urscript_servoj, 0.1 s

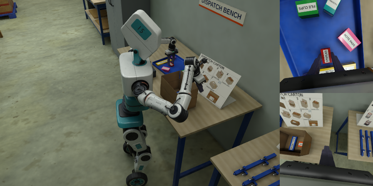R joints 112 61 -70 116 101 -101 44, 431 -246 1200, 40 11 -91, 26 -97 0, 0. L joints 78 71 -87 64 90 -81 -77, 459 586 884, 0 0 -100, -94 -34 0, 39. Torso joints 389. Base. Camera -69 -1260 2074, 8 77 -64, 99 -13 -3
servoj([1.9603, 1.0597, -1.2291, 2.0295, 1.7619, -1.7682, 0.7644]) # right
rq_move(255) # right
servoj([1.3642, 1.2357, -1.5203, 1.1089, 1.5724, -1.4144, -1.3504]) # left
rq_move(177) # left
set_torso([0.389])
set_base([0.000, 0.000, 0.0000])

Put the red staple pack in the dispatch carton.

rq_move(253) # right
servoj([1.4360, 1.2639, -1.4803, 1.1780, 1.5457, -1.5198, -1.3083]) # left
rq_move(197) # left
set_base([0.000, 0.000, 0.0001])
